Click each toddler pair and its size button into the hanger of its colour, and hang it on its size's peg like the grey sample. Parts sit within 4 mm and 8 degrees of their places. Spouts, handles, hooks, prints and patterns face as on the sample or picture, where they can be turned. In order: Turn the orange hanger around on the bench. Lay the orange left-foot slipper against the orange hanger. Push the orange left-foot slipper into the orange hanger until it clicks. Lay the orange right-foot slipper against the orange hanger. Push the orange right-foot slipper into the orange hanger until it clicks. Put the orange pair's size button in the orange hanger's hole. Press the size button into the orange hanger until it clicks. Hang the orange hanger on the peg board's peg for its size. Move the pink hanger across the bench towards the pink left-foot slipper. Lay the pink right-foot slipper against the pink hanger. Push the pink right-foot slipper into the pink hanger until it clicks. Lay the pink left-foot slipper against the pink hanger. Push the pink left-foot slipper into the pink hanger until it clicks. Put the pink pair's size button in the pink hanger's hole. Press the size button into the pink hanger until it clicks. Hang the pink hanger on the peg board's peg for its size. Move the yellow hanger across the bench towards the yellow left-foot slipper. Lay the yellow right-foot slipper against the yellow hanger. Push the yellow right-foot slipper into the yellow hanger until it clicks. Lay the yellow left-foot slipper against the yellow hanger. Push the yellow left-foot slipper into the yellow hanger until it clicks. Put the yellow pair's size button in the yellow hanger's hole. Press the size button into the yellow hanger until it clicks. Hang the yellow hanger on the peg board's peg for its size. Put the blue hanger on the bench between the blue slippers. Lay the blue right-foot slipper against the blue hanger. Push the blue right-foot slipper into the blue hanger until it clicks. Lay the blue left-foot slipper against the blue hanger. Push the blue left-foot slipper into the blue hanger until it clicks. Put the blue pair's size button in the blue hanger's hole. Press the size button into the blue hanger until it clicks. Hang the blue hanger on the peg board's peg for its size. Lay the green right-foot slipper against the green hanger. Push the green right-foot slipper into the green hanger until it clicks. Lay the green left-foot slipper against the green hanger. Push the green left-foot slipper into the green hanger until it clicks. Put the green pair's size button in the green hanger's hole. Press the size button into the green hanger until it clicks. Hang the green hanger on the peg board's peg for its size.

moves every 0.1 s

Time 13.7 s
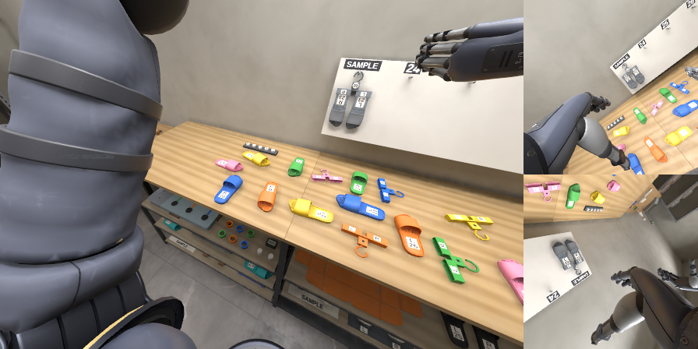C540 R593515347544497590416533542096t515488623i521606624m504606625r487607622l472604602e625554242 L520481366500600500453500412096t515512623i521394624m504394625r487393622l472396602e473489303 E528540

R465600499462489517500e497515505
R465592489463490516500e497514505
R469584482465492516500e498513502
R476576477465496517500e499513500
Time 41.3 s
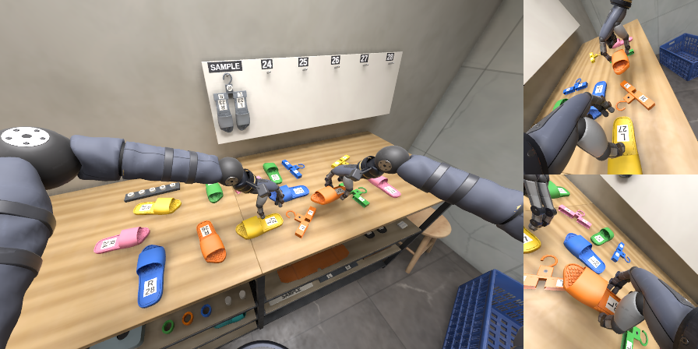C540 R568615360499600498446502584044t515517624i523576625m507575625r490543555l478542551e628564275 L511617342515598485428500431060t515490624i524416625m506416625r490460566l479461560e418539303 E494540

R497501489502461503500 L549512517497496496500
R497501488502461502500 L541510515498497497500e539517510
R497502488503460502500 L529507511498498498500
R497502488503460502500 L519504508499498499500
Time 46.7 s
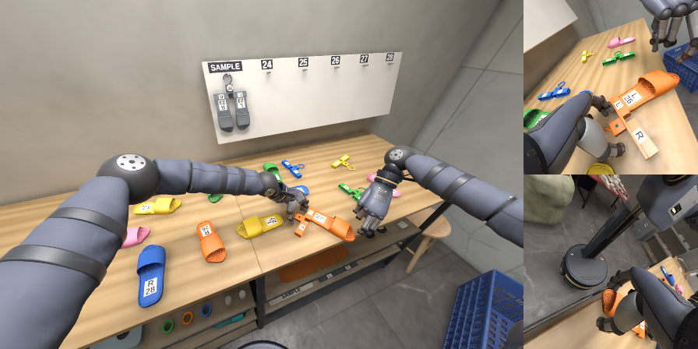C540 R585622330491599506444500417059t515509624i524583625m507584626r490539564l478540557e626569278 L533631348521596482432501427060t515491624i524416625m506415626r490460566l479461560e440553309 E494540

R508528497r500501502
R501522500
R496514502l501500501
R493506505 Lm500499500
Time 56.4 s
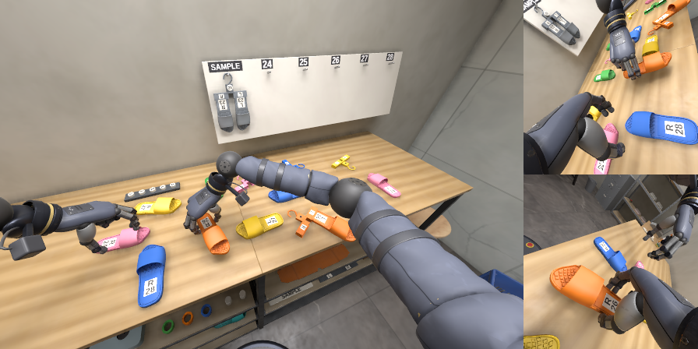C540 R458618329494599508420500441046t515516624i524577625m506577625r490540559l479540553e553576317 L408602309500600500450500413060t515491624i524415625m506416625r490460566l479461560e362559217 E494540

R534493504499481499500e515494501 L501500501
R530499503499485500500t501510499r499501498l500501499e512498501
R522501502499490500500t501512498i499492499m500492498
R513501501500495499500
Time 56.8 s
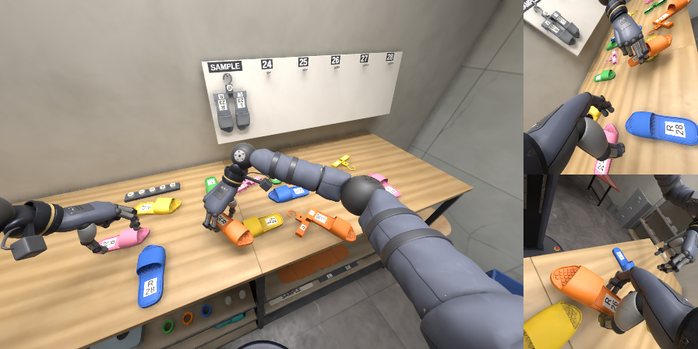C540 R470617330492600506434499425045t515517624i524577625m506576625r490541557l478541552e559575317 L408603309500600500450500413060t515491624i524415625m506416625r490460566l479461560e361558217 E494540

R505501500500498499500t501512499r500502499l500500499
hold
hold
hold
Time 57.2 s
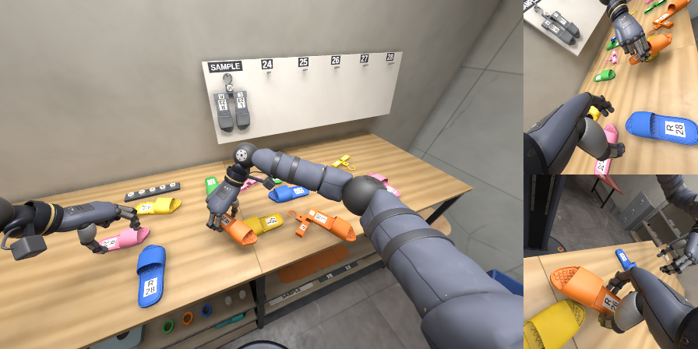C540 R472617330493600506436500423043t515517624i524575625m507574625r490543556l478542551e559575317 L408603309500600500450500413060t515491624i524415625m506416625r490460566l479461560e361558217 E494540

B500500496
B500500485
B500500469
R502500501 L502499501 B500500454
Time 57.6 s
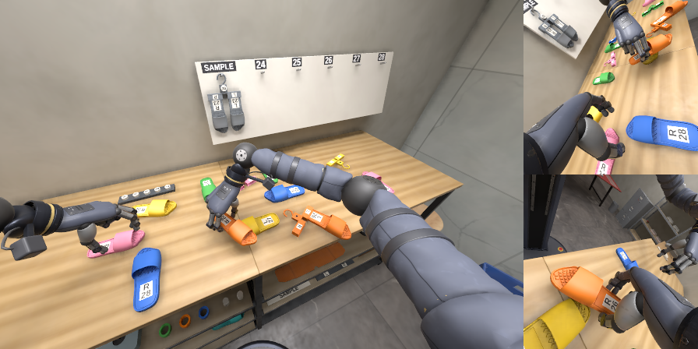C540 R472617331493600506436500423043t515517624i524575625m507574625r490543556l478542551e560575318 L408603309500600500450500413060t515491624i524415625m506416625r490460566l479461560e362558217 E494540

R503500502 B500500443
L502500501 B500500435
L501500500 B500500431
B500500430
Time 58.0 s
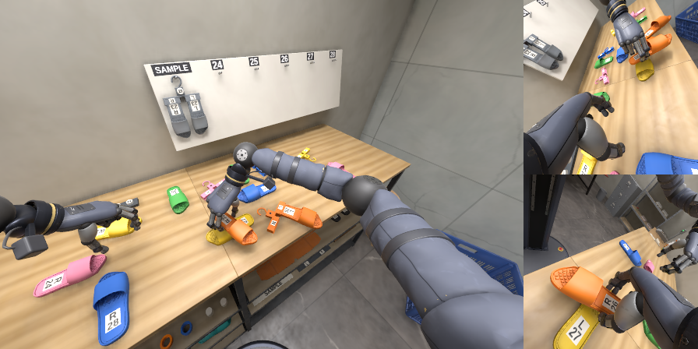C540 R472617331493600506436500423042t515517624i524575625m507574625r490543556l478542551e559574317 L409603309500600500450500413060t515491624i524415625m506416625r490460566l479461560e361558217 E494540

R501500499 B500500434
B500500442
B500500453
R499499499 B500500467
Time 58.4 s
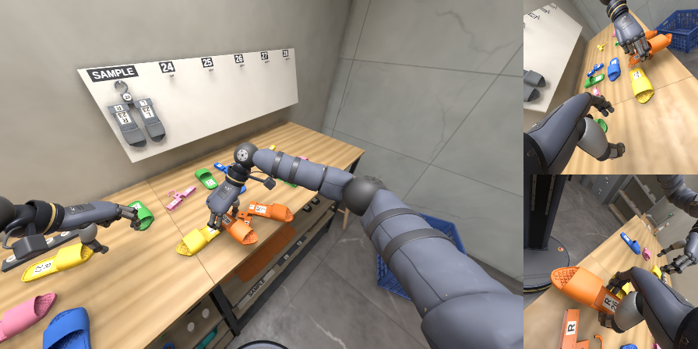C540 R472617331493600506436500423042t515517624i524575625m507574625r490543556l478542551e559575317 L408603309500600500450500413060t515491624i524415625m506416625r490460566l479461560e361558217 E494540

R498499499 B500500482
L498500499
R498500499t502512498m499495499 L498500498
hold
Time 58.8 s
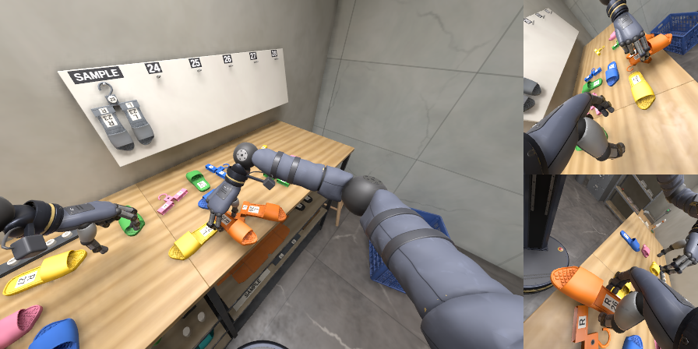C540 R472617331493600506436500423042t515517624i524575625m506574625r490543556l478542551e559575317 L408603309500600500450500413060t515491624i524415625m506416625r490460566l479461560e361558217 E494540

R500500500
hold
hold
hold
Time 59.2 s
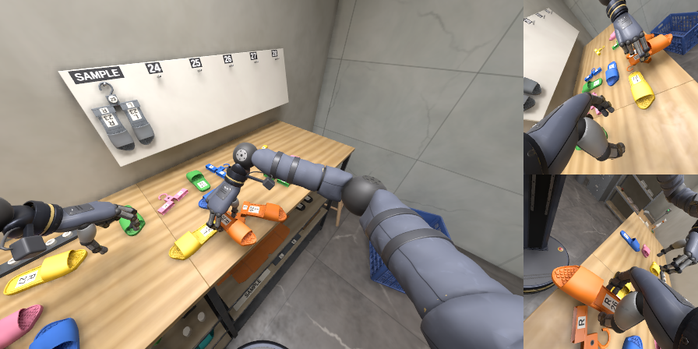C540 R472617331493600506436500423042t516518624i524575625m506574625r490543556l478542551e559575317 L408603308500600500450500413060t515491624i524415625m506416625r490460566l479461560e361558216 E494540

R509498501500496500500 L508503503500500499500t500495500i500505500m500504500
R520496502500491500500 L519506508499499498500t500488500i500512500m500512500
R533497503500483500500t500512498 L530509513499498497500t500488500i500512500
R541499504500476500500 L539511517499497496500t500489500i500510500m500510500
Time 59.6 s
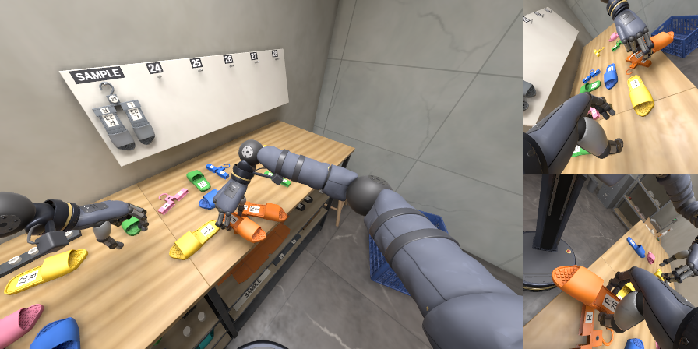C540 R480616331492600505447500415042t516518624i524575625m506574625r490543556l478542551e563574317 L416605312503600499452501412041t515482624i524426625m506425625r490460566l479461560e361555223 E494540

R542503505499474501500 L546514521498496495500t500497500i500501500m500501500r500500499l500500499
R538507504499476500500e511498499 L551516523497495493500i500502500m500502500
R530509503500483500500 L553517524497494492500t500500499e513483561
R521507502500490500500 L553517524497494492500t500494499i500504500m500504500r500500499l500500499
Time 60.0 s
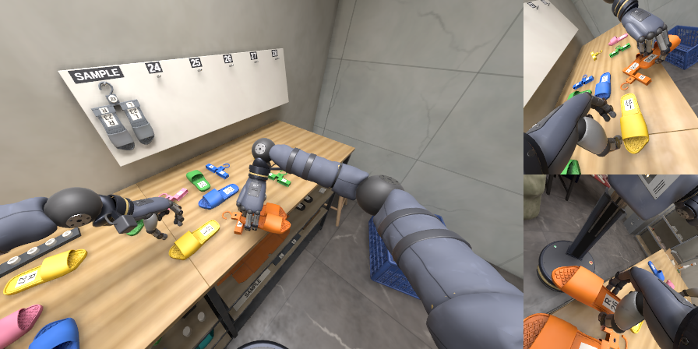C540 R496618333490599502478500402042t515518624i523575625m506574625r490543556l478542551e568574316 L437612321512599495458501409034t515478624i524430625m506429625r490460566l479461559e364547247 E494540

R511504500500495500500 L553517523497494492500t500499500i500499500m500501500r500500501l500500501
R503501500500498499500 L552517522497495493500t500495500i500502500m500502500r500500499l501500500
L546514521498496494500t500501500i500501500r500500501
Rt499511498 L538512518499496495500t500496499i500504499m500503499r500500499l500500499e523507537
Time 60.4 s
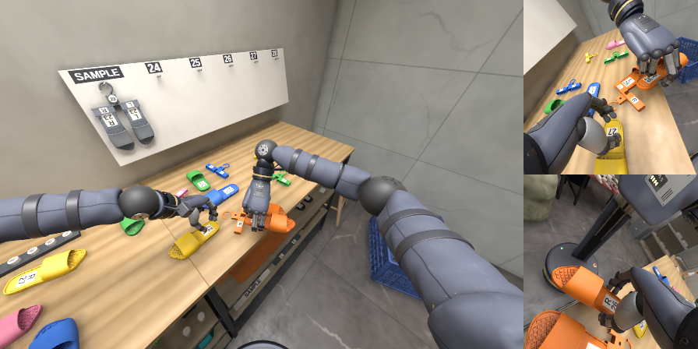C540 R498619333490599501483500401042t515518624i523575625m506574625r490543556l478542551e569574316 L460619330523597491464500407027t515474624i524431625m506431625r490460565l479461559e374548271 E494540

L528508513499497497500t500502500i500499500m500499500r500500501l500500501
L519505508t500502501l500500501
L509502504500499499500
hold
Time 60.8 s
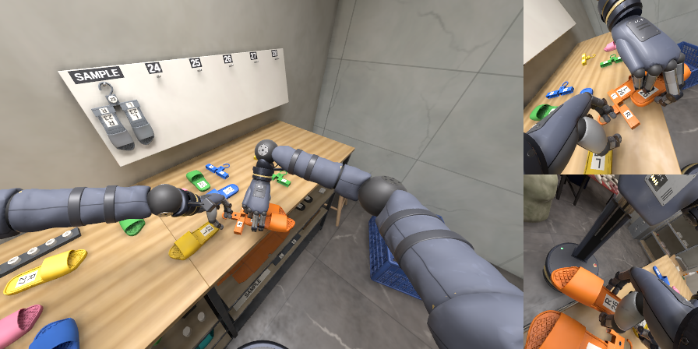C540 R498619333490599501483500402042t514518624i523575625m506574625r490543556l478542551e569574316 L469622334526596490467500406030t515476624i524431625m506431625r490460566l479461560e380550279 E494540

L499500500
hold
R500501500 L500501500
R500510499500501499500 L502507499
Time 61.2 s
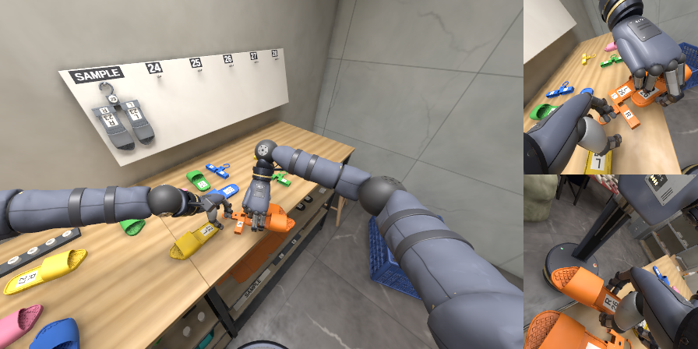C540 R498619333490600501483500402042t514518624i523575625m506574625r490543556l478542551e569574316 L469622334526596491467500405030t515476625i524431625m506431625r490460566l479461560e381550279 E494540

R500520499499502498500 L504514498
R499524499499502498500t502512498 L505518498
R498523500 L505519499
R497516501500501499500 L504515499
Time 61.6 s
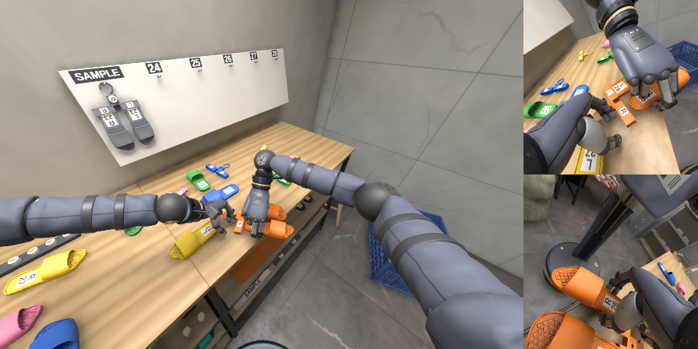C540 R498629333493600500480499402042t515518624i523575625m506574625r490543556l478542551e568579315 L471629334526596491467500406030t515476625i524431625m506431625r490460566l479461560e382555281 E494540

R496508502 L503510499
R494503502
R493501502
R493500501 L500501499
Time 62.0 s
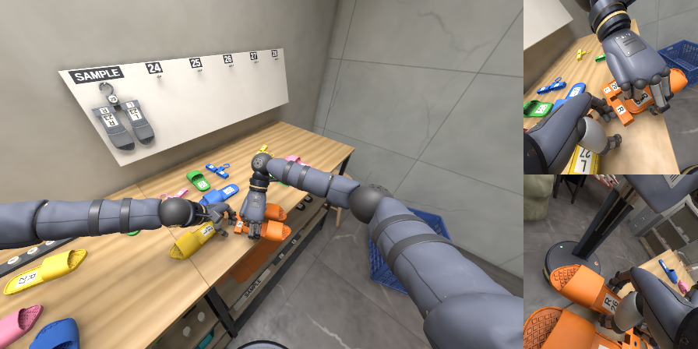C540 R496631334493600500480499402044t515516624i524576625m506575625r490543556l478542551e564580315 L472631334526596491467500405030t515476625i524431625m506431625r490460566l479461560e383557282 E494540

R493499502 Lm500500501
R493499501
R493500501
R493500501
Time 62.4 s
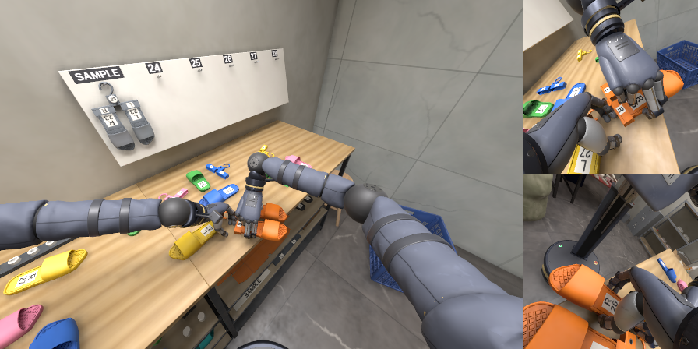C540 R493631334493600500480499402047t515514624i524576625m506576625r490543556l478542551e561580316 L472631334526596491467500405030t515476625i524431625m506431625r490460566l479461560e382557282 E494540

R493500501
hold
hold
Rt499516498m500493499 Lm500499501
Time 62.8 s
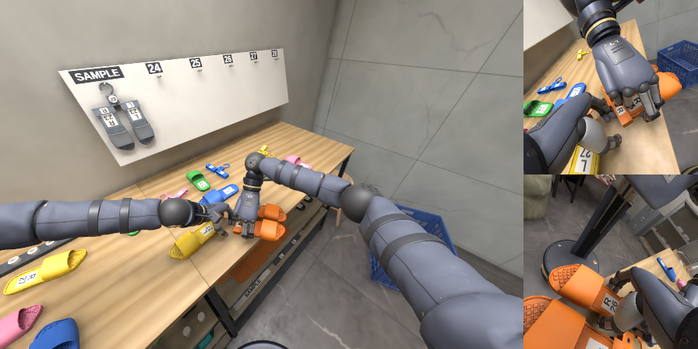C540 R491631334493600500480499402050t516513624i524578625m506577625r490543556l478542551e559580316 L472631334526596491467500405030t515476625i523431625m506431625r490460566l479461560e382557282 E494540

R499500501
hold
hold
R500500499t499513499i499493499m500494499 Li501500501
R501500498t500505500i500497500m500498500
